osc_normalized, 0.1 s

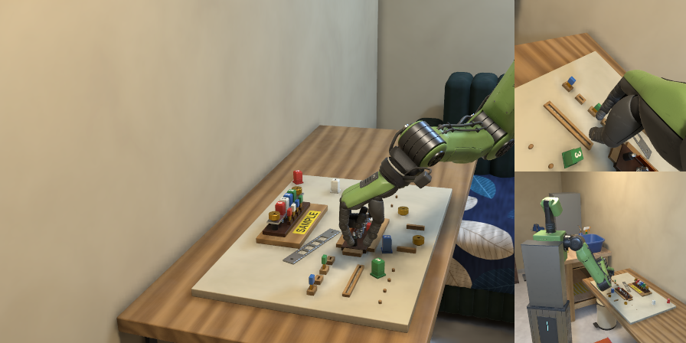R 411 -358 916, 2 -5 -100, 75 -66 5, 6, tips 15 32 124, 15 62 126, 6 43 74, -10 40 66. Base. Camera 1192 526 1491, -50 -80 -34, -84 55 -5

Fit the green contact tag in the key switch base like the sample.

[0.070, -0.085, -0.005, 0.012, -0.011, -0.099, 0.79, 0.000, 0.000, 0.000, 0.000, 0.000, 0.000, 0.000, 0.000, 0.000, 0.000, 0.000, 0.000, 0.000, 0.000, 0.000]
